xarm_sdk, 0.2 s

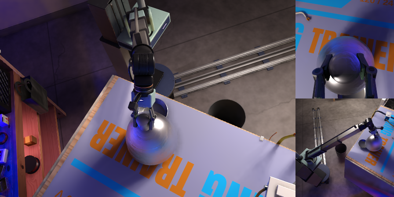R 607 -702 1549, 20 -58 -79, -96 -29 -3, 48. Base. Camera 921 -912 2446, -35 30 -89, 85 51 -16
arm.set_servo_cartesian([606.9, -702.3, 1549.1, -178.1, -38.0, -74.4])
arm.set_gripper_position(423)
base.move(0.0, 0.0, 0.0)

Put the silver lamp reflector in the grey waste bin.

arm.set_servo_cartesian([606.8, -702.2, 1548.9, -178.1, -38.0, -74.4])
arm.set_gripper_position(385)
